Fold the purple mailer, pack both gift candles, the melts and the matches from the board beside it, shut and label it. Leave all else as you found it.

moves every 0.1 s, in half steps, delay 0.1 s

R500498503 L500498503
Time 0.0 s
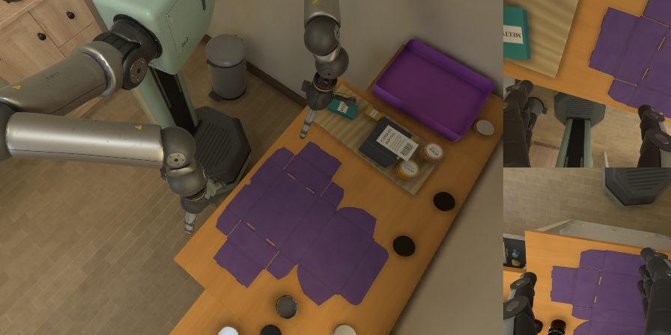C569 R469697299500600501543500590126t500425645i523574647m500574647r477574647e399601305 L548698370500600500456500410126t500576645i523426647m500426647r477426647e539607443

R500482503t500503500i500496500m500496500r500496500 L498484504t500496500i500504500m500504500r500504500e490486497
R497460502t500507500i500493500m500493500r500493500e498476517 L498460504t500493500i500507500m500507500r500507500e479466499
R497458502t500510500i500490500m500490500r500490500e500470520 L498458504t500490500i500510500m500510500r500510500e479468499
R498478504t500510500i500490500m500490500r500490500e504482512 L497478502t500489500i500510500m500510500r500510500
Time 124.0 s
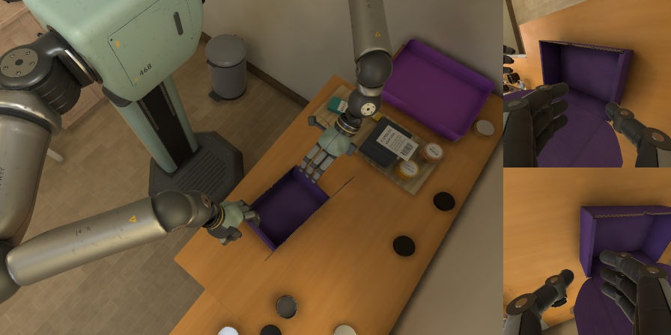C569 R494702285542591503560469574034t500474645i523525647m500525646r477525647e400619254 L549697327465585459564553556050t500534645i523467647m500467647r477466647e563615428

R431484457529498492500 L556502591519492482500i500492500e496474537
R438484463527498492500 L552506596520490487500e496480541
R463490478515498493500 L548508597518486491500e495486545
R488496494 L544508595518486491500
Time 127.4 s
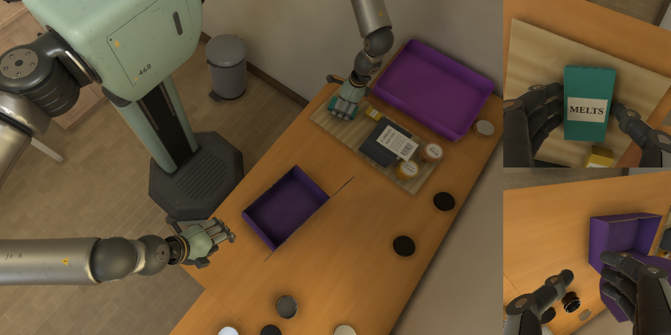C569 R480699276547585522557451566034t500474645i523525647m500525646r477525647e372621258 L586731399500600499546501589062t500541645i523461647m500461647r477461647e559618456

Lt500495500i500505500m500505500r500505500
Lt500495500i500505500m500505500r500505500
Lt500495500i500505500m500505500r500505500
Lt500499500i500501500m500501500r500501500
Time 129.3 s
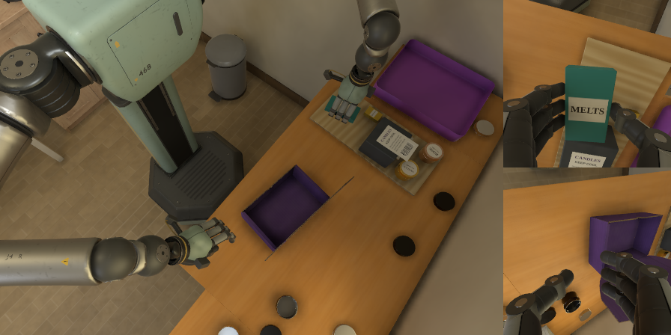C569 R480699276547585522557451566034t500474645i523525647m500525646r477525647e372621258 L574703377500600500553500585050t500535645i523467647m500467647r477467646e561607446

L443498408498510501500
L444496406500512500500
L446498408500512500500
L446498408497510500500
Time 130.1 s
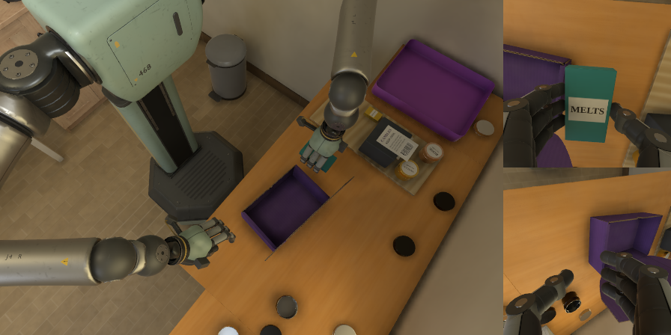C569 R480699276547585522557451566034t500474645i523525647m500525646r477525647e372620258 L550703336500600500566501575050t500535645i523467647m500467647r477467646e559606405

L445498411497512500500e453484407
L447496409498512501500
L457498429500508500500
L479498470
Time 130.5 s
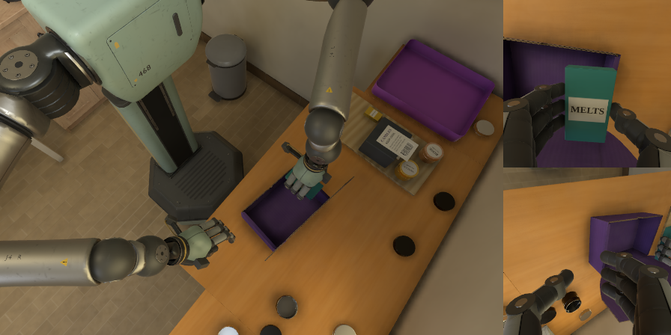C569 R480699276547585522557451566034t500474645i523525647m500525646r477525647e372621258 L538703315500600500572501569050t500535645i523467647m500467647r477467646e549603384

hold
R501496507500500500500
hold
hold
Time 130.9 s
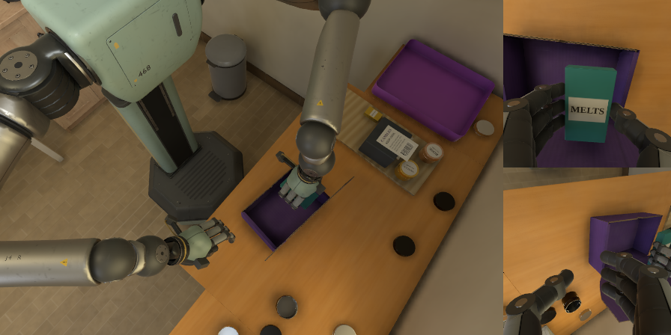C569 R480699276547585523557451566034t500474645i523525647m500525646r477525647e372621258 L536703311500600500573500569050t500535645i523467647m500467647r477467646e546604380

L499538496
R500500500 L501580492500502500500
R501500502 L502598496
L502592499e488558479
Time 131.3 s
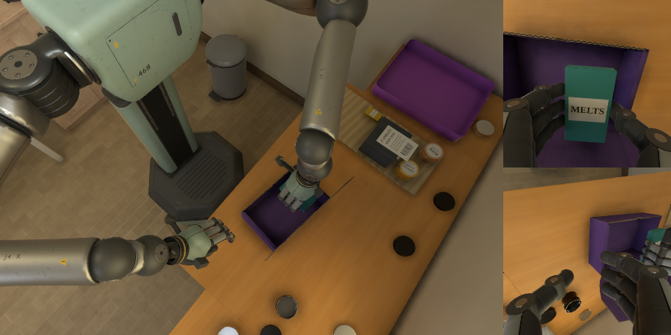C569 R480699276548585523557451566034t500474645i523525647m500525646r477525647e372621258 L535712310500600500573500568050t500535645i523467647m500467647r477467646e545610378

L500576503497500500500e492544483
L498558504
L498538504
L498526504
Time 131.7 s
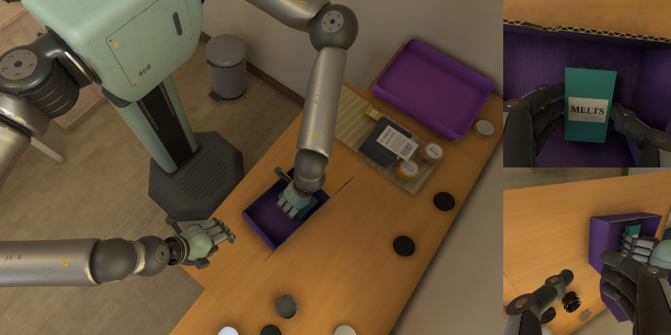C569 R480699276548585523557451566034t500474645i523525647m500525646r477525647e372620258 L536729309500600499573501568050t500535645i523467647m500467647r477467646e544620375

L500510503
L501504504
hold
hold
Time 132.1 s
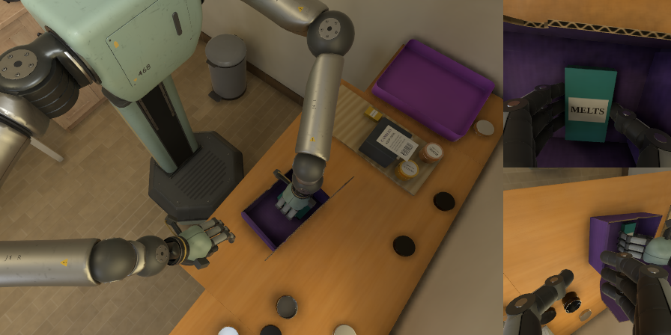C569 R480699276548585523557451566034t500474645i523525647m500525646r477525647e372620258 L536733310500600499573501568050t500535645i523467647m500467647r477467646e543622374

Lt500496500i500503500m500503500r500502500
Lt500501500i500501500m500501500r500501500
Li500499500m500499500r500499500
hold
Lt500501500i500498500m500498500r500498500
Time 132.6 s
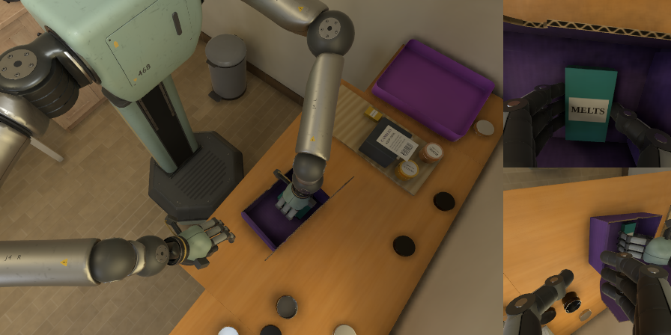C569 R480699276548585523557451566034t500474645i523525647m500525646r477525647e372620258 L536733310500600499573501568053t500537645i523466647m500466647r477466647e543622374

Li500498500m500498500
Lt500505500i500494500m500494500r500495500
Li500493500m500493500
Lt500503500m500493500
Li500496500
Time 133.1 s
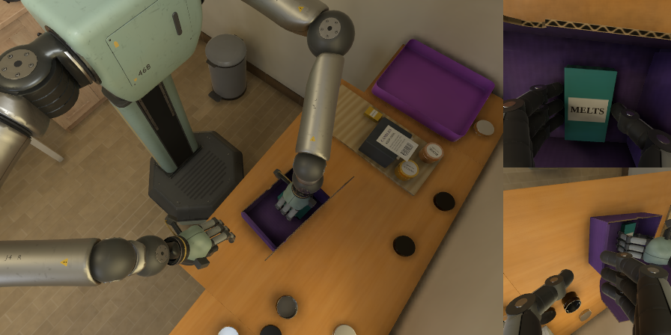C569 R480699276548585523557451566034t500474645i523525647m500525646r477525647e372620258 L536733310500600499573501568062t500540645i523461647m500461647r477462647e543622374

L500474503t500501500
L498430501m500499499
L498398501i500501500m500502500
L500390503i500502500
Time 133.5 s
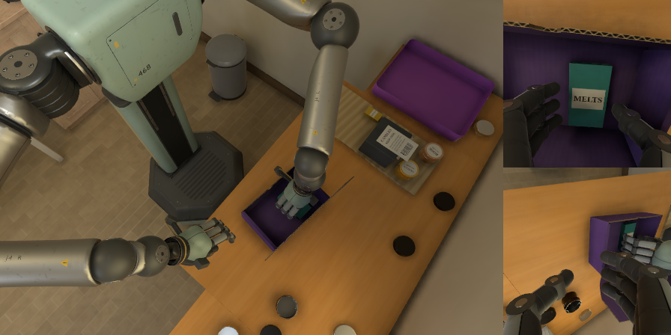C569 R480699276548585523557451566034t500474645i523525647m500525646r477525647e372620258 L536723309500600499573501568065t500541645i523458647m500458646r477461646e544618376

L499400518m500502500e508436519
L499416541
L501440570m500501500
L503470594
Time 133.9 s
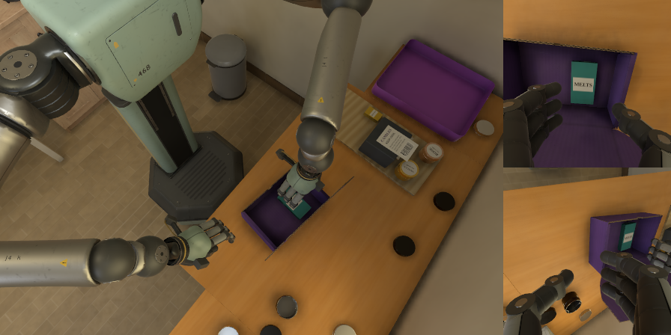C569 R480699276548585523557451566034t500474645i523525647m500525646r477525647e372620258 L536703315500600499573501568063t500541645i523460647m500460646r477461646e548604382

L504488606
L502494610
L501494608e528494585
L502494610e524492593
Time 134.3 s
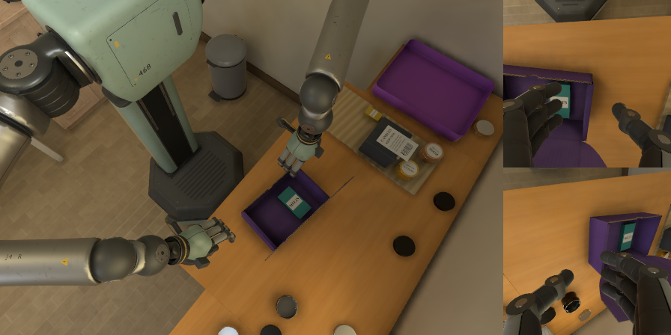C569 R480699276548585523557451566034t500474645i523525647m500525646r477525647e372620258 L537701338500600498573501568063t500541645i523460647m500460647r477461646e557601401

L501494608501500502500e520496594
L503494607e514500596
L501496586e507500573
L499498541
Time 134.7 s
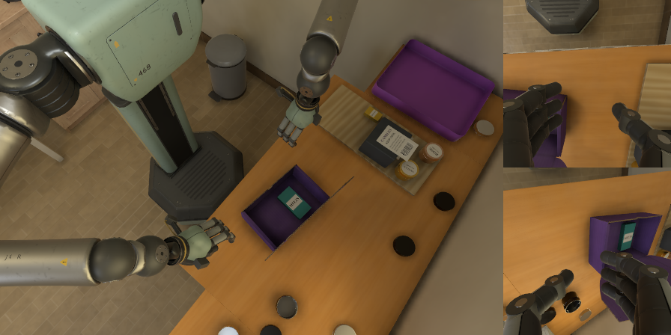C569 R480699276548585523557451566034t500474645i523525647m500525646r477525647e372621258 L537700360500600499573501568063t500541645i523460647m500460647r477461646e561600423

hold
L499500498
hold
hold
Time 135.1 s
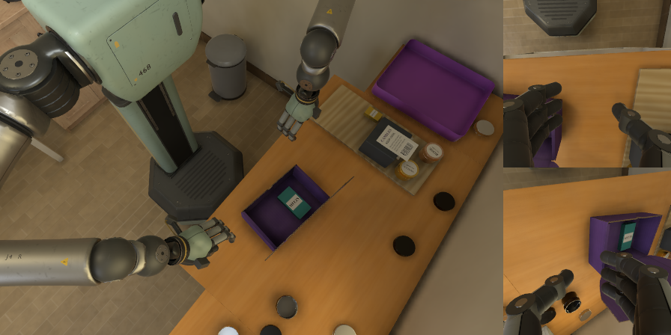C569 R480699276548585523557451566034t500474645i523525647m500525646r477525647e372621258 L537700363500600499573501568063t500541645i523460647m500460647r477461646e561600427

hold
L499498506
L501498504
hold
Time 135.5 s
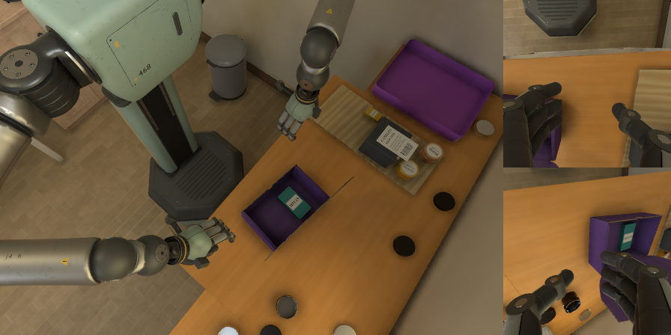C569 R480699276548585523557451566034t500474645i523525647m500525646r477525647e372621258 L537700363500600499573501568063t500541645i523460647m500460647r477461646e561600427

hold
hold
B501501497
B502505486
B504511471
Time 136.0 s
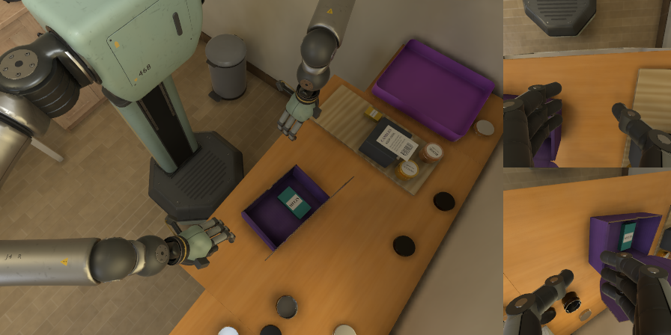C569 R480699276548585522557451566034t500474645i523525647m500525646r477525647e372621258 L537700363500600499574501568063t500541645i523460647m500460647r477461646e561600427

B507516456
B510520444
B511523436
B512525430
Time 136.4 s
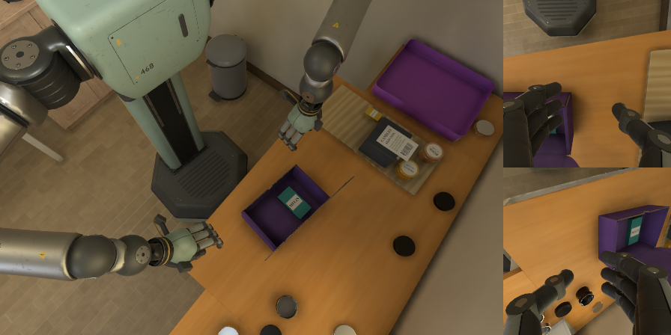C569 R471699273550585517565451558034t500474645i523525647m500525646r477525647e362621268 L538699352500600499581501558063t500541645i523460647m500460647r477461646e570600413

B512525429
B512524431
B511522437
B509519447
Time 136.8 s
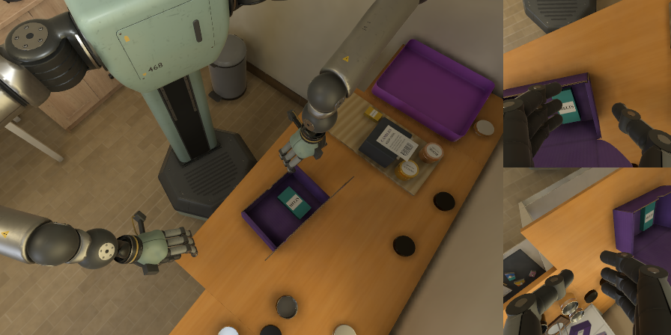C569 R455699270552585506576451543034t500474645i523525647m500525646r477525647e347621289 L538700333499600499592501539063t500541645i523460647m500460647r477461646e582600386

B507515458
B505510472
B502504488
hold
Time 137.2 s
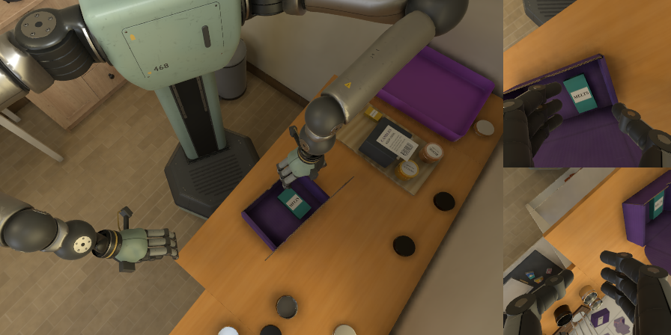C569 R445699270553585499581451533034t500474645i523525647m500525646r477525647e340621303 L536700321499600499596501527063t500541645i523460647m500460647r477461646e586600368

hold
hold
hold
hold
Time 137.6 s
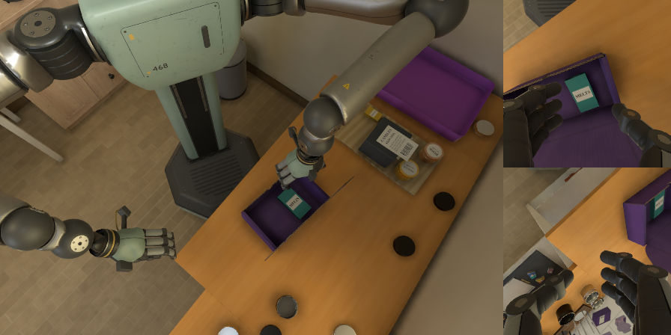C569 R444699270553585498581451533034t500474645i523525647m500525646r477525647e340621303 L535699321500600499596501527063t500541645i523460647m500460647r477461646e586600368

hold
hold
hold
L533502533497494500500t500503500i500497500m500497500r500496500
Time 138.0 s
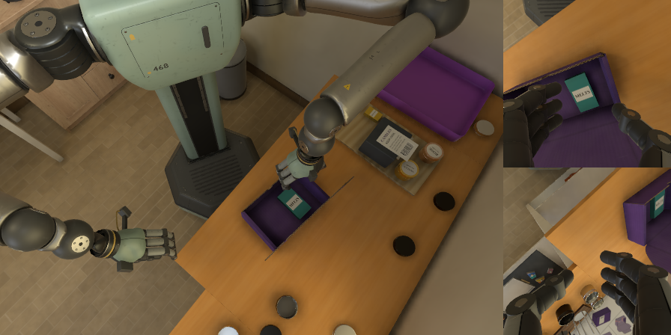C569 R445699270553585499581451533034t500474645i523525647m500525646r477525647e340621303 L535700321499600499596501527063t500541645i523460647m500460647r477461646e586600368

L568504561495488497500t500507500i500494500m500493500r500493500
L584506574493486498500t500506500m500494500
L581504574493488498500
L580506572495488497500e530522619
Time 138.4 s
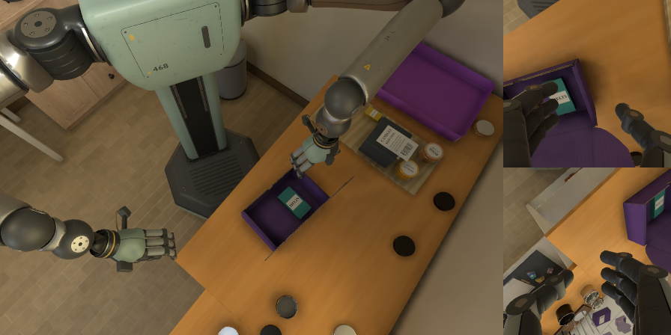C569 R445699270553585499581451533034t500474645i523525647m500525646r477525647e340621303 L549701333501600495594501535073t500546645i523455647m500455647r477455647e593603384

L579506568493486495500
L581504561493486495500
L587504556496486495500
L594500536495486497500
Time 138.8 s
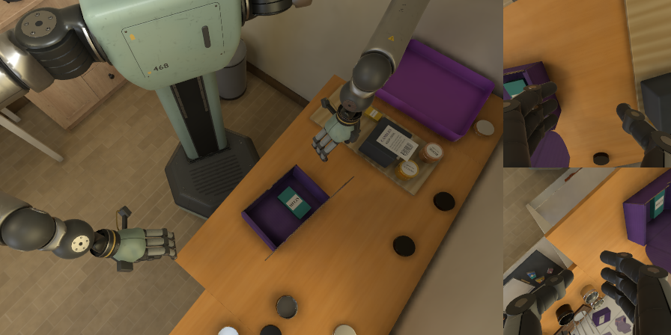C569 R445699270553585499581451533034t500474645i523525647m500525646r477525647e340621303 L567702347505599491590500544075t500547645i523454647m500454647r477454646e598610412

L598498512493486495500
L601496492495486494500
L602496478495486494500
L600494472493486495500
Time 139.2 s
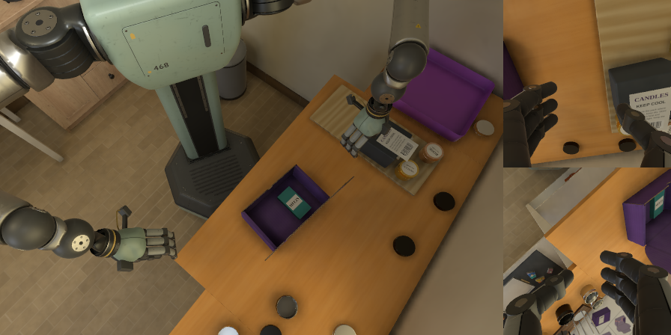C569 R445699270553585498581451533034t500474645i523525647m500525646r477525647e340621303 L589702349509599488585499553075t500547645i523454647m500454647r477454646e596617427

L599492474493486495500
L600492475493486495500
L600492475493486495500e503488478
L600492472493486495500e505484471
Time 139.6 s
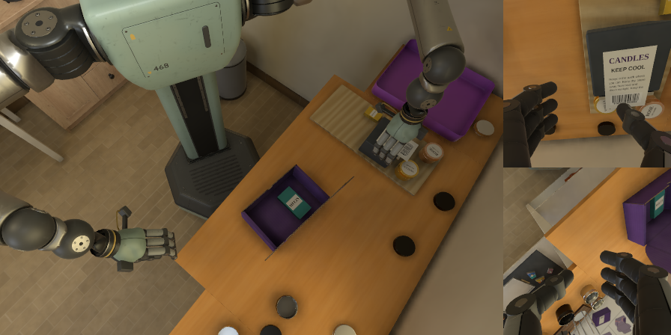C569 R445699270553585498581451533034t500474645i523525647m500525646r477525647e340621303 L611701343512598485579500562075t500547645i523454647m500454647r477454646e596616426

L591492474493488495500e504484469
L555494485
L518494496498498497500
hold
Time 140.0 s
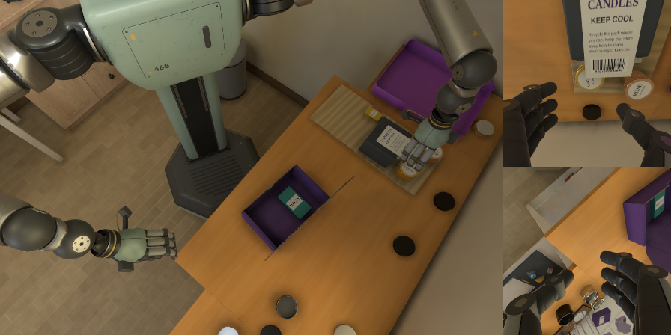C569 R445699269552585499581451533034t500474645i523525647m500525646r477525647e340621303 L628699338515597482574500567075t500547645i523454647m500454647r477454646e597614421

L495498504
hold
hold
L497500500
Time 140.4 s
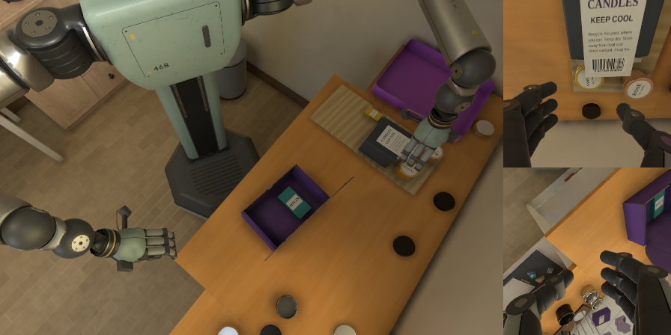C569 R445699270553585498581451533034t500474645i523525647m500525646r477525647e340621303 L627699338516597482574500567075t500547645i523454647m500454647r477454646e597614421

L494500499
L494498499
hold
hold
